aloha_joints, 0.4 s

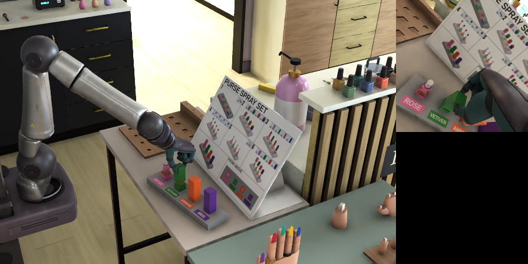R joints 26 10 -6 114 50 38 -82, 469 -138 113, 2 1 -100, 97 25 2, 10, tips 15 31 124, 15 66 125, 7 45 63, -10 42 56, -22 42 51. Torso joints 558. Base. Camera -84 -1344 1033, 39 76 -51, 89 -45 1
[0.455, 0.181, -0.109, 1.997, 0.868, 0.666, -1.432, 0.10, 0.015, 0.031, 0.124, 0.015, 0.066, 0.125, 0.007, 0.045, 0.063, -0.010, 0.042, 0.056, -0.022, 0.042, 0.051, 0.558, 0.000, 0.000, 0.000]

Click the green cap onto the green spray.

[0.475, 0.218, -0.094, 2.025, 0.938, 0.627, -1.522, 0.00, 0.020, 0.070, 0.104, 0.023, 0.026, 0.104, 0.007, 0.045, 0.063, -0.010, 0.042, 0.056, -0.022, 0.042, 0.051, 0.557, 0.000, 0.000, 0.000]
